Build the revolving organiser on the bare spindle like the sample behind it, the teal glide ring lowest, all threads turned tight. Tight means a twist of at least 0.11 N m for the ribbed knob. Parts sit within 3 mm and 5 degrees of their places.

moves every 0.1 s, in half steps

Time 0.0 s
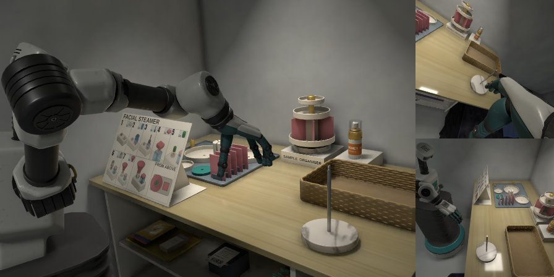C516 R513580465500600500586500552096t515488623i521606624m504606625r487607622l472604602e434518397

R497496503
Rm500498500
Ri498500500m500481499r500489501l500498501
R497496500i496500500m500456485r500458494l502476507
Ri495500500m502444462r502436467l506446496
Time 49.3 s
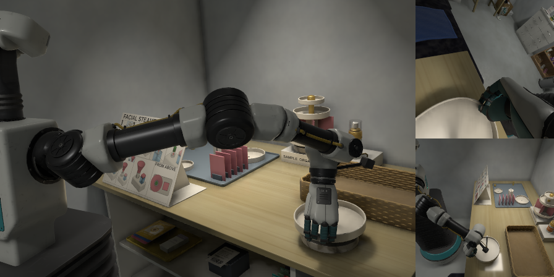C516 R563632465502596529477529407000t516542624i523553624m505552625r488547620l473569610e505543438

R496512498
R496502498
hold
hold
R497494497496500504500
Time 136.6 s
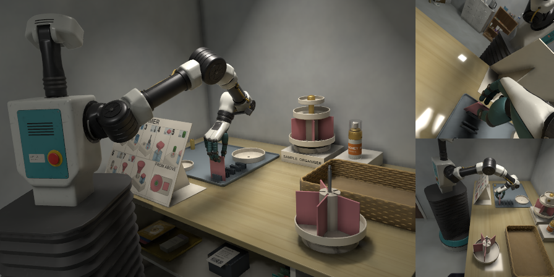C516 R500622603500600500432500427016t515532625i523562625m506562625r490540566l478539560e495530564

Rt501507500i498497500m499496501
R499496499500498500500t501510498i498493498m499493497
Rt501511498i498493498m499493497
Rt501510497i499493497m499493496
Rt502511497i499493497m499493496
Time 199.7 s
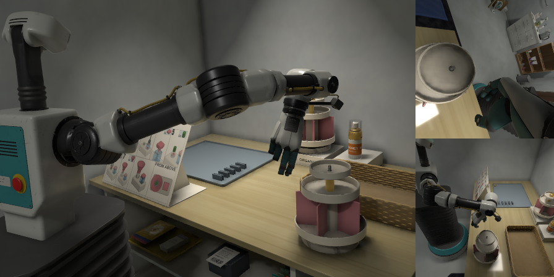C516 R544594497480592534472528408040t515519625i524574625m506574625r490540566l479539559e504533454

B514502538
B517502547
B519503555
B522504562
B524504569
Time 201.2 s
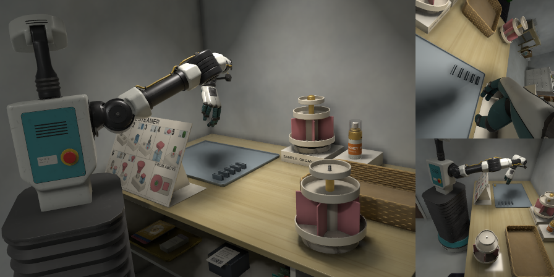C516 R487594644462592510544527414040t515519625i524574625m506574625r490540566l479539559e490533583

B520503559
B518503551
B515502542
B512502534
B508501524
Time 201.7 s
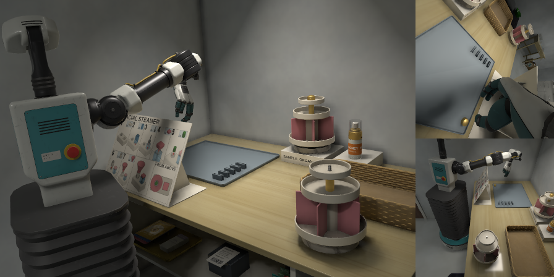C516 R459594669461592503559527424040t515519625i524574625m506574625r490540566l479539559e473533609

B504501513
hold
hold
hold
hold
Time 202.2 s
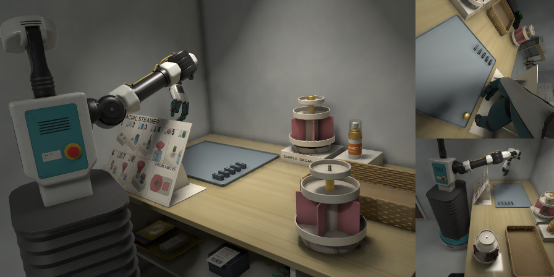C516 R455594671461592503560528425040t515519625i524574625m506574625r490540566l479539559e470533612

hold
hold
hold
hold
R476532490490508501500
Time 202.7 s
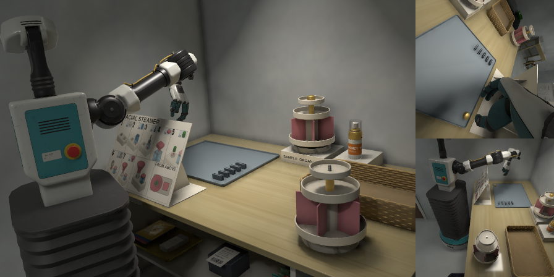C516 R455594671461592503560528425040t515519625i524574625m506574625r490540566l479539559e470533612

R452570485480516505500
R437596480473522506500
R437594480474522505500
R437592477474522505500
R437590474476522506500
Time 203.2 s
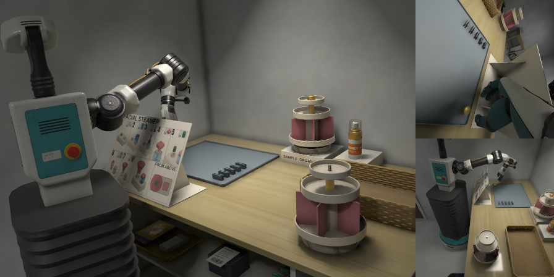C516 R440617667457590490545511411040t515519625i524574625m506574625r490540566l479539559e461537622

R436590473476524506500
R437584474477522505500
R458556482483514502500
R482522490493506501500
hold
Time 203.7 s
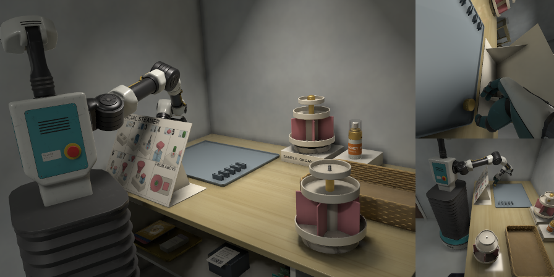C516 R430632663453587483533499406040t515519625i524574625m506574625r490540566l479539559e451544631

R500494497
hold
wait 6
R500496497
hold
hold
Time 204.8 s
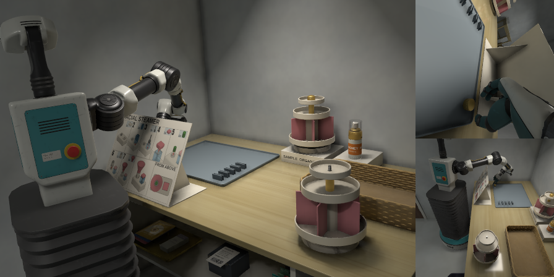C516 R430631663453587483533500406040t515519625i524574625m506574625r490540566l479539559e452544631

R500524497
R500552497
R499556496
R499536496
R500514497
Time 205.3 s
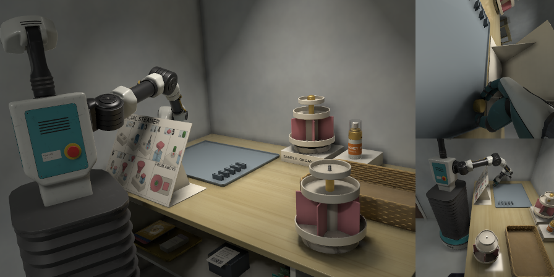C516 R430641663453587483533500406040t515519625i524574625m506574625r490540566l479539559e448548633

R500502497
hold
hold
Rt500513500i500489500m500488500
Ri500488500
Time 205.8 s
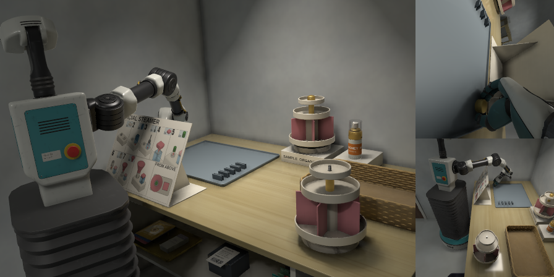C516 R430641663453587483533500406030t515525625i523570626m506569626r490540566l479539559e448549634

Rt500509500i500491500m500492500
Rt500504498i500500499m500499498
Rt501511496i500499498m500497497r500500497l500501498
Rt502517494i499496498m500494496l501500497
Rt501510497i500497499m500496498l501501497
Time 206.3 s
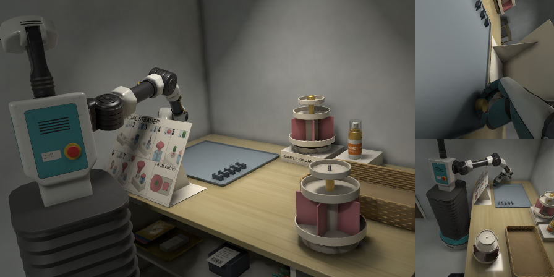C516 R430642663453587483533500406023t515529624i523567625m506567625r490540563l479539557e448549634

Rt501510497i499495499m500493498r500500497l501501497
Rt500508498
Rm500494498r500500497l500500498
Rt500509498r500500497l500500498
Rl501499502
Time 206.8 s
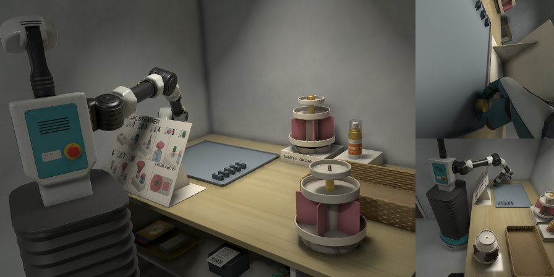C516 R430642663453587483533500406024t515528624i523567625m507567625r491540560l479540554e448549634

Rt501510498l501499502
hold
Rl501499502
hold
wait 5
R499466496
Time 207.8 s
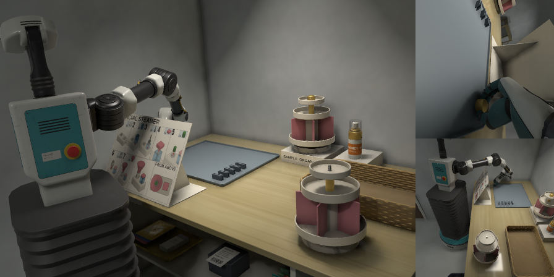C516 R430642663453587483533500406024t515528624i523566625m507566625r491540559l480538557e448549634

R503436497
R524426499498490504500
R548438496498480507500
R564438489500470508500
R563428479504464507500
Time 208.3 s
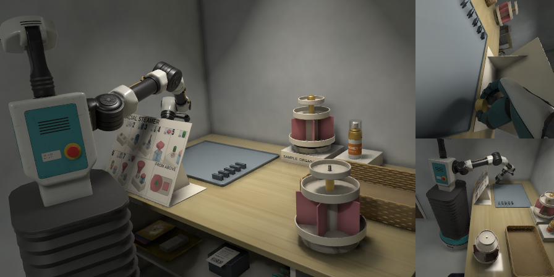C516 R438627662452585478544501410024t515528624i523567625m507566625r491540559l480538557e455544629

R552424473508460506500
R539428474513460505500
R527432479516460502500
R517434489517460500500
R503428503511460500500
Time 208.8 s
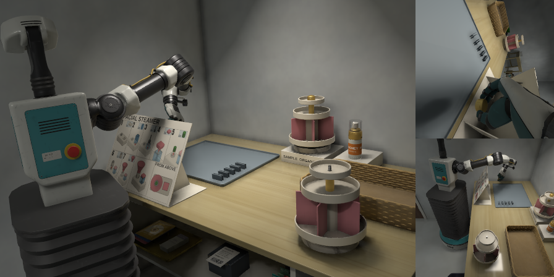C516 R448611658457586472570512430024t515528624i523567625m507566625r491540559l480538557e467537617

R494426514504464502500
R493446513500476500500
R496474504
hold
hold
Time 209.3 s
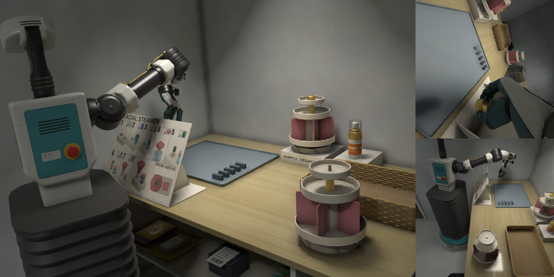C516 R447601660462586467581514443024t515528624i523567625m507566625r491540559l480538557e464531617

hold
R497494497
R497486497e499492501
R499470496e497474500
R499452496e496456498
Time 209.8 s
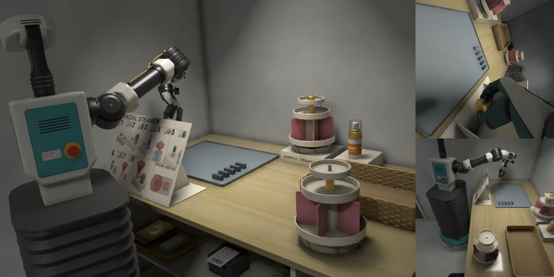C516 R447599660462586467581514443024t515528624i523567625m507566625r491540559l480538557e463529617

R499440496e494446497
R499442496e493448498
R500450497e494452500
R499454499e494454500
R499456499e494456500
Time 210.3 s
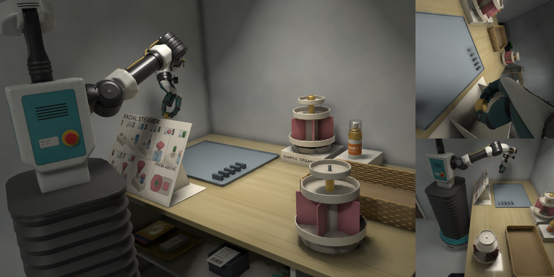C516 R447586660462586467581514443024t515528624i523567625m507566625r491540559l480538557e462516617

R499458496e496458501
R499460496e494458503
R499468499e493460504
R499482499e494474506
hold
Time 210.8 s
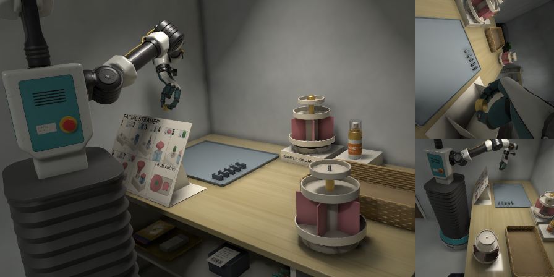C516 R447579660462586467581514443024t515528624i523567625m507566625r491540559l480538557e460506617

hold
hold
hold
hold
B498499497
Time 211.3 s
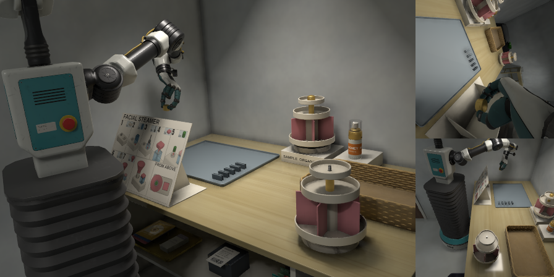C516 R447579660462586467581514443024t515528624i523567625m507566625r491540559l480538557e460506617

B493497487
B485494473
B477491458
B469489445
B463487435
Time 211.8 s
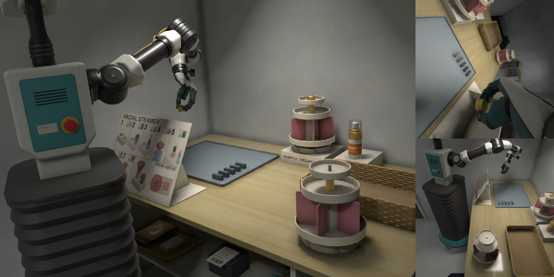C516 R469579645458586471574514434024t515528624i523567625m507566625r491540559l480538557e478506600

B460486429
B459485426
B459486427
B462487432
B466488439
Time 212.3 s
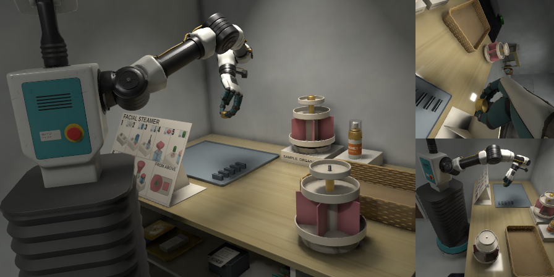C516 R512579600452586483554514417024t515528624i523567625m507566625r491540559l480538557e507506556

B473490451
B481493464
B489496479
B495498490
B496495490
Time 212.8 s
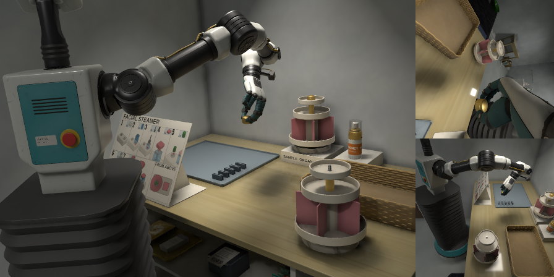C516 R526579577451586489544514411024t515528624i523567625m507566625r491540559l480538557e517506534

B493490480
B487484467
B482479455
B478475446
B475473440
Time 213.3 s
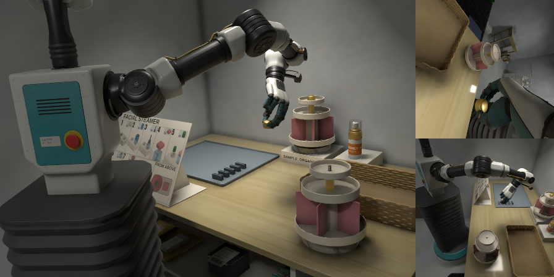C516 R545579553449586495532514406024t515528624i523567625m507566625r491540559l480538557e530506511

B473471436
B473471435
B473472436
B475474440
B478476446
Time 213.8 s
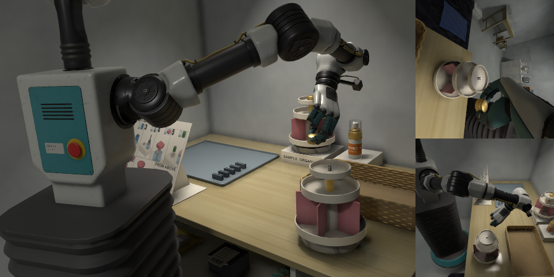C516 R566579509450586506512514402024t515528624i523567625m507566625r491540559l480538557e543506467

B481479453
B485483463
B491489476
B496495488
hold
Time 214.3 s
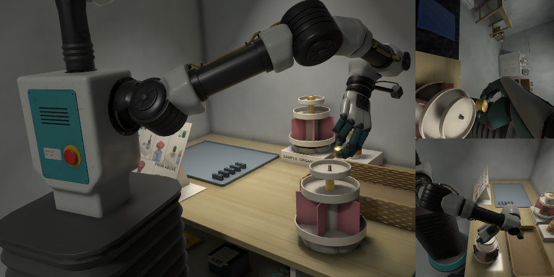C516 R575579477451586514498514401024t515528624i523567625m507566625r491540559l480538557e546506443

hold
hold
hold
hold
hold
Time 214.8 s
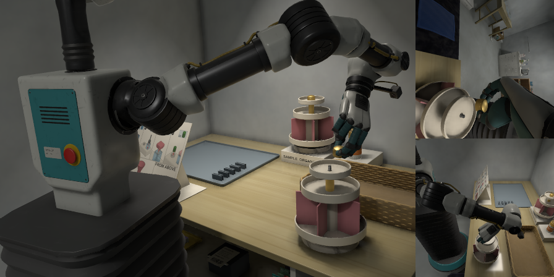C516 R575579478451586513498514401024t515528624i523567625m507566625r491540559l480538557e547506443

hold
hold
hold
hold
R494500511492486500500
